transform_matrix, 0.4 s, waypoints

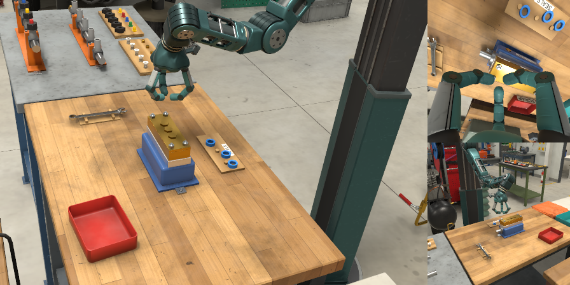R 529 167 167, 6 5 -100, -22 97 3, 18, tips 0 -17 136, 15 9 136, -15 9 136. Base. Camera 582 1321 807, -14 -82 -55, -99 10 9
matrix: -0.973 -0.222 0.061 0.529 -0.219 0.974 0.049 0.167 -0.070 0.034 -0.997 0.167; gripper: 0.018; thumb: 0.000 -0.017 0.136; index: 0.015 0.009 0.136; middle: -0.015 0.009 0.136
base: 0.000 0.000 0.000

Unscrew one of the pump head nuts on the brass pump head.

matrix: -0.994 -0.048 0.100 0.529 -0.044 0.998 0.045 0.168 -0.102 0.040 -0.994 0.130; thumb: 0.000 -0.018 0.136
